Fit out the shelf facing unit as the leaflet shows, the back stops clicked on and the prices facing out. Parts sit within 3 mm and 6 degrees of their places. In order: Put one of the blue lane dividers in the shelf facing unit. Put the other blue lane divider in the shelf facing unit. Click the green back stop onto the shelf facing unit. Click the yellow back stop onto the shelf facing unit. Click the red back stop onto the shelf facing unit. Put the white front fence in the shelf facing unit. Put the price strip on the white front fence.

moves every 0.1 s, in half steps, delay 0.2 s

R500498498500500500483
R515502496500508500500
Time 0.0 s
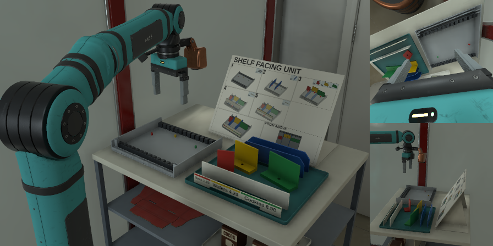C524 R485603530500600500431500572109

R540508492500522500476
R575518488500540500500
R602524486500556500483
R622530483500566500500
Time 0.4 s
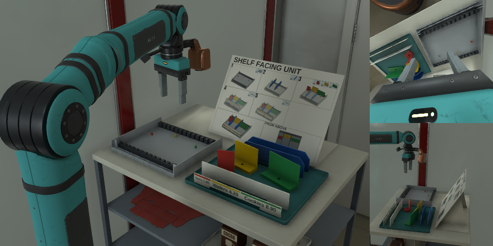C524 R493605530500600500442500582066

R632534483500572500483
R639536482500574498500
R641536482500576498487
R641536480498576498500
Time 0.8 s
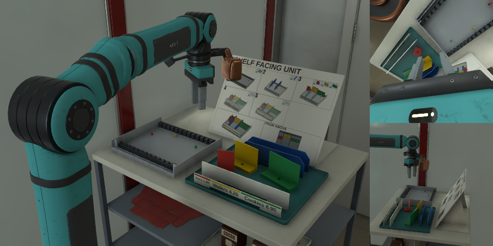C524 R512610527499600500476500597041

R641538480500576498500
R641540480498576498500
R639542482500576498500
R632546483498574498500
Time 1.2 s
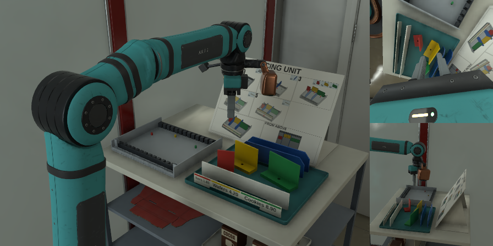C524 R536617525499600500521500598028

R622550483498568498500
R595546487498552498500
R560536491500532498500
R527522496
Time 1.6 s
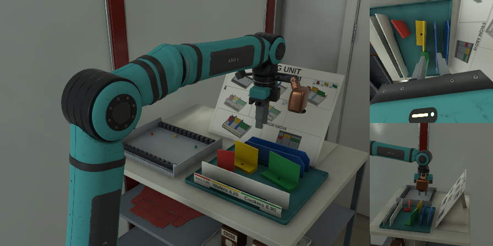C524 R559626522500600500560500580028

R507508497500506498500
hold
hold
hold
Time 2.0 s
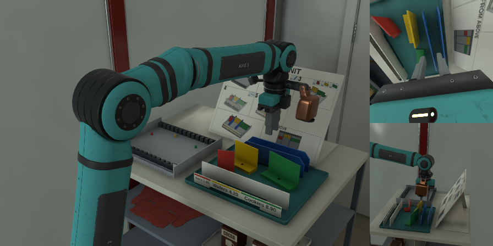C524 R561628521500600500563500577028

hold
hold
hold
R498496498
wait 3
R498502500
R498528498
R496562497
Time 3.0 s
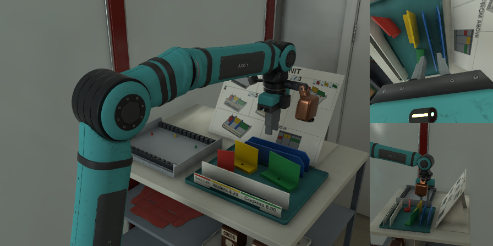C524 R561628521500600500563500578028

R496592497500500502500
R496604499
R498592500
R498570498
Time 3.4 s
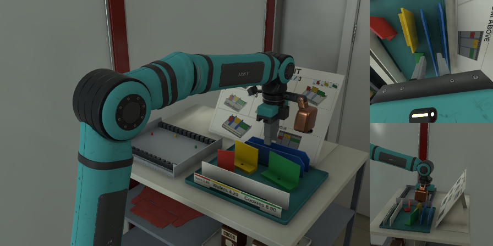C524 R561644521499600500563501578028

R498540498
R498518498
hold
hold
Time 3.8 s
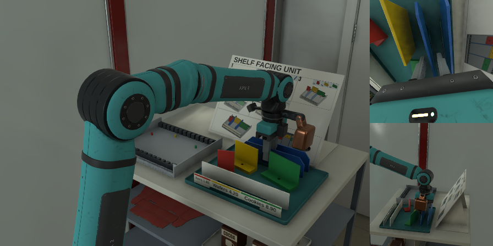C524 R561652521499600500563501578028

R498498500500500500472
hold
hold
hold
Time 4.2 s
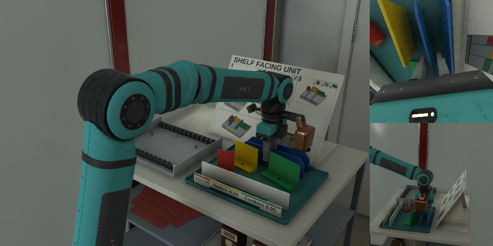C524 R561652521499600500563501578005

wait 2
R498474498
R498448498
R496416499500498500500
R489398504500496500500
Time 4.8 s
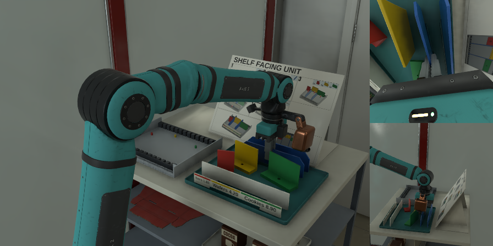C524 R561650521499600500563501578003

R470394513500486500500
R448400524500476500500
R423420536500466500500
R408440546500458500500
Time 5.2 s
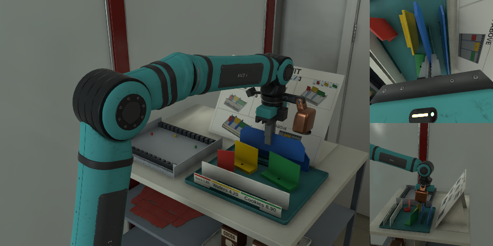C524 R557632523500600500558501582003

R399462549500454500500
R395478550502452500500
R395490550502452502500
R395498550502452502500
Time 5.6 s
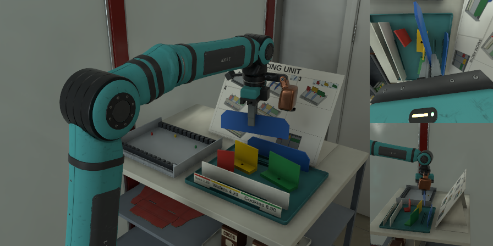C524 R543624530500600499538501592003

R395504550500454502500
R395508550500454500500
R395510550502454500500
R397514550502452500500
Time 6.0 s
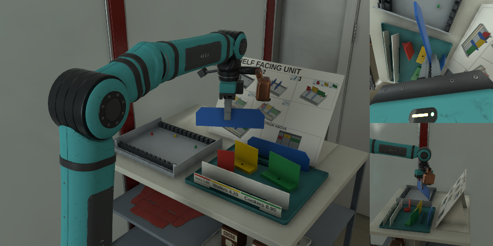C524 R525624539500600499511501599003

R397516548502452502500
R397518548502452502500
R397520550502452502500
R395520550502454500500
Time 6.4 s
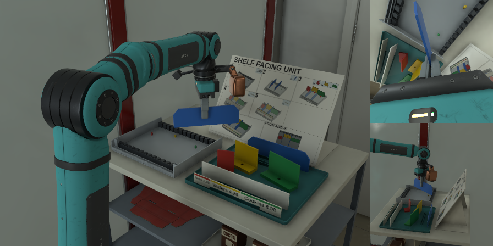C524 R505627549500600499479501598003

R395522550500454500500
R395522548500454502500
R397524548500452502500
R399526549502452502500
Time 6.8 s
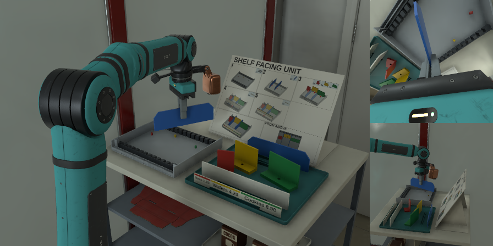C524 R487631558501600499453501588003

R401528549502454502500
R408532544502458502500
R430530533502468502500
R454526519502480500500
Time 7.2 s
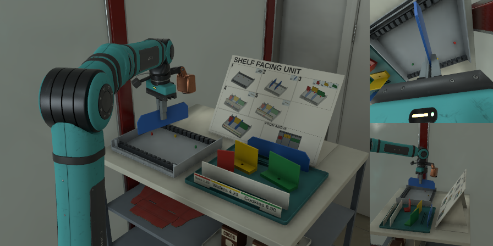C524 R472635566500600499432501574003

R481514507
hold
R498500500
hold
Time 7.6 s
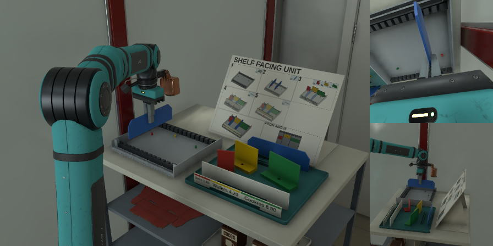C524 R465640569500600500424500565003

hold
R501516496
R501534496
R501542496
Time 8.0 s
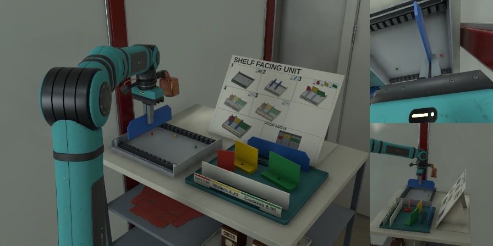C524 R464641570500600500424500565003

R500536498
R500528498
R500524498
R498522498
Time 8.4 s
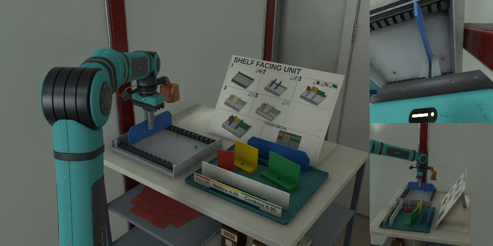C524 R465647569500600499424500565003

R498516498500500500500
R498508498
hold
hold
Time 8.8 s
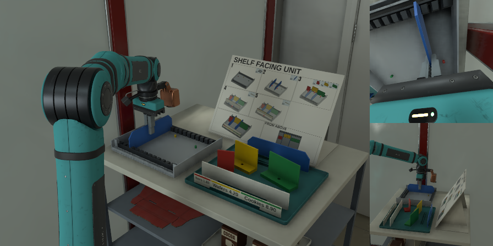C524 R465651569500600499424501565003

R500498498500500500525
hold
R500496498
hold
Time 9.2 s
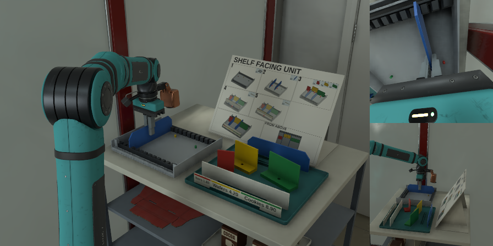C524 R464651569500600499424501565026

hold
hold
hold
hold
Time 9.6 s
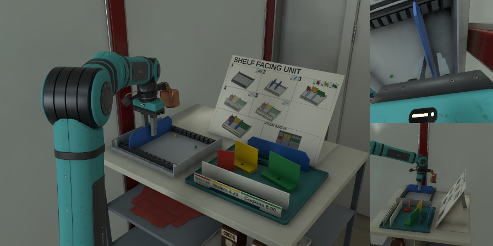C524 R465651569500600499424501565028

hold
hold
R501496496
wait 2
R501472496
R501446496
R507412495500502500500
R518398491500508500500
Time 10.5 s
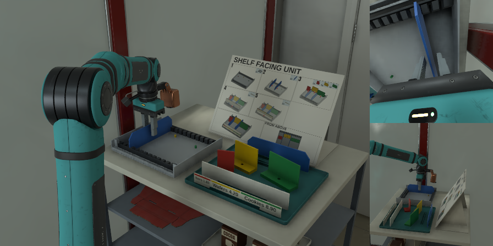C524 R465649569500600499424501565028

R541396482500518500500
R568406470500528500500
R589426462500538500500
R602448458500544500500
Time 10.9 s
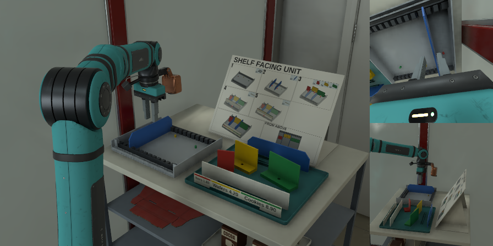C524 R469633568500600499428501570028

R606466456500546500500
R609480455500546500500
R609488453500546498500
R611496453500546498500
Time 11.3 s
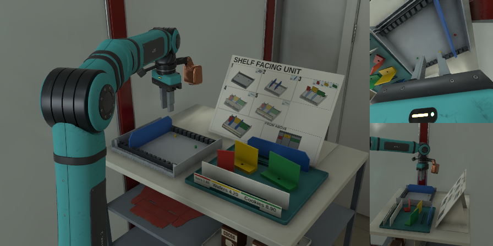C524 R486624561499600499448500586028

R611500453500546498500
R610504455500546500500
R609508455498546500500
R609510455498546498500
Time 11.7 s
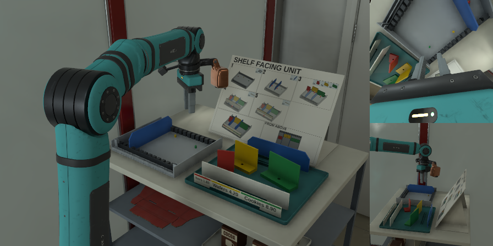C524 R505624553499600500473500596028

R609512453498546498500
R611514453500546498500
R611516453500548498500
R610516455500548498500
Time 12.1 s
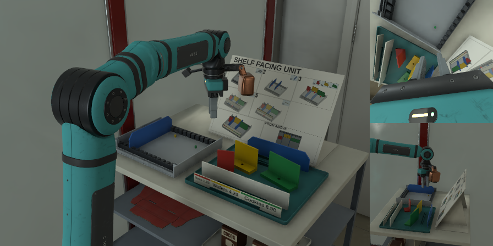C524 R526626545499600500504500600028

R609516455500546498500
R609516455500546498500
R609520455500546500500
R608522456498546500500
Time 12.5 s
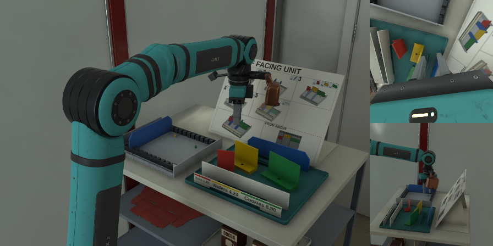C524 R544629538499600500532500595028

R604526458498544500500
R597528461498542498500
R572526469500532498500
R546522479500520498500
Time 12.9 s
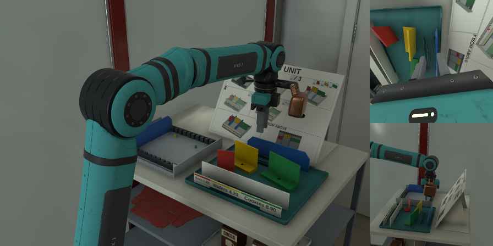C524 R563634531499600500556501583028

R520514489
hold
hold
hold
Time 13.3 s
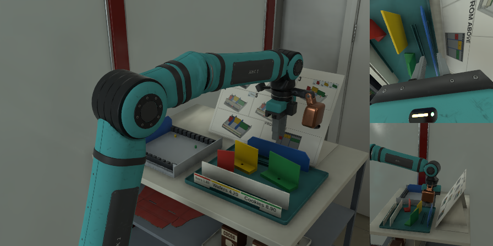C524 R569637528500600500563500578028

hold
hold
R496496501
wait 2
R498498500
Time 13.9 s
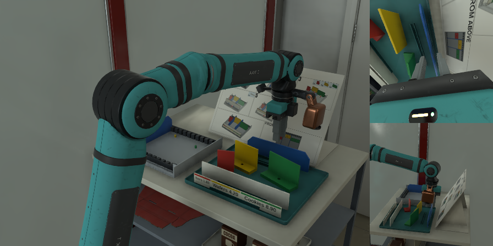C524 R569637528500600500563500578028

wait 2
R498514498
R498530498
R498548498
R498554500
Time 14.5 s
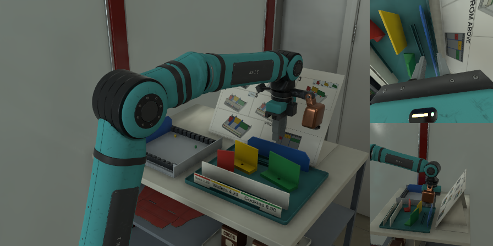C524 R568638528500600500563500578028

R498556500
R498550500
R498536498
R498518498
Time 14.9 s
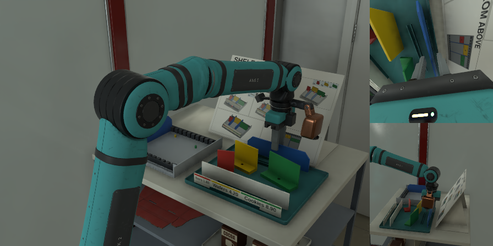C524 R568648528500600500563500578028

R498506498
hold
hold
R500498500500500500472
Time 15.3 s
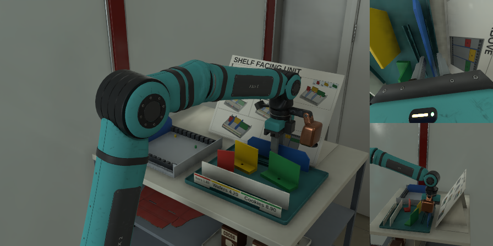C524 R568652528500600500563500578028

hold
hold
hold
hold
